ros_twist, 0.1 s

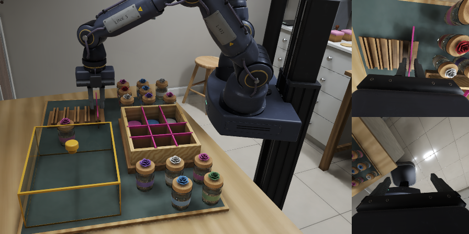R 414 -165 1124, 0 0 -100, 0 -100 0, 110. L 537 277 916, -1 0 -100, -95 -30 1, 20. Base. Camera 266 1158 1384, 2 -87 -48, -100 -6 7

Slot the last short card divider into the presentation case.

right_twist: {linear: {x: 0.000, y: 0.000, z: 0.000}, angular: {x: 0.00, y: 0.00, z: 0.00}}
right_gripper: {position: 0.110}
left_twist: {linear: {x: 0.000, y: 0.000, z: 0.000}, angular: {x: 0.00, y: 0.00, z: 0.00}}
left_gripper: {position: 0.010}
cmd_vel: {linear: {x: 0.000, y: 0.000}, angular: {z: 0.00}}
